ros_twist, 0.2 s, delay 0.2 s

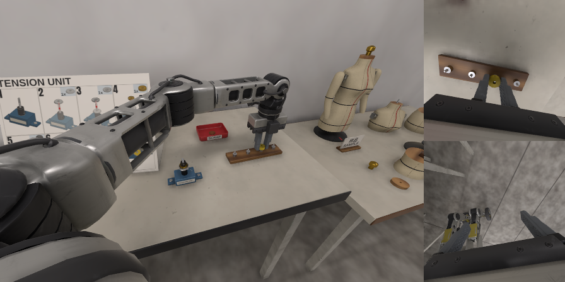R 303 -359 147, 0 0 -100, 0 -100 0, 110. L 588 206 36, -1 0 -100, 80 -60 -1, 24. Base. Head 38 36. Camera 109 54 396, 64 50 -58, 61 -79 0

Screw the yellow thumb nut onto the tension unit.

right_twist: {linear: {x: 0.000, y: 0.000, z: 0.000}, angular: {x: 0.00, y: 0.00, z: 0.00}}
right_gripper: {position: 0.110}
left_twist: {linear: {x: -0.003, y: -0.004, z: 0.094}, angular: {x: 0.00, y: 0.00, z: 0.00}}
left_gripper: {position: 0.000}
cmd_vel: {linear: {x: 0.000, y: 0.000}, angular: {z: 0.00}}
head: {pan: 0.00, tilt: 0.00}
